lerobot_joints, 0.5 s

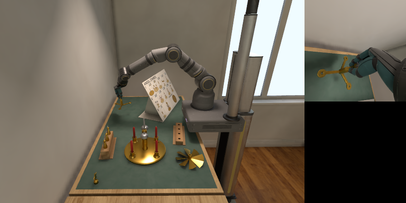R joints -5 42 -11 79 -36 44 65, 602 -111 957, -12 -12 -99, 67 -74 1, 3, tips 13 30 104, 20 44 106, 5 47 105. Torso joints 573. Base. Camera 364 1015 1414, 1 -92 -40, -100 -1 -1
{"j1.pos": -5.5, "j2.pos": 41.6, "j3.pos": -11.5, "j4.pos": 78.7, "j5.pos": -36.0, "j6.pos": 44.4, "j7.pos": 65.3, "grip.pos": 4, "thumb_x.pos": 13.0, "thumb_y.pos": 29.9, "thumb_z.pos": 103.8, "index_x.pos": 20.2, "index_y.pos": 44.4, "index_z.pos": 105.6, "middle_x.pos": 5.3, "middle_y.pos": 47.2, "middle_z.pos": 105.1, "t1.pos": 573.0, "forward.pos": 0.0, "left.pos": 0.0, "turn_left.pos": 0.0}

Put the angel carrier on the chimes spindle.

{"j1.pos": -19.6, "j2.pos": 23.3, "j3.pos": -9.5, "j4.pos": 96.3, "j5.pos": -40.9, "j6.pos": 48.7, "j7.pos": 70.2, "grip.pos": 0, "thumb_x.pos": 13.9, "thumb_y.pos": 41.1, "thumb_z.pos": 100.2, "index_x.pos": 18.2, "index_y.pos": 38.4, "index_z.pos": 102.5, "middle_x.pos": 5.2, "middle_y.pos": 40.2, "middle_z.pos": 102.1, "t1.pos": 573.0, "forward.pos": -0.1, "left.pos": 0.1, "turn_left.pos": 0.0}
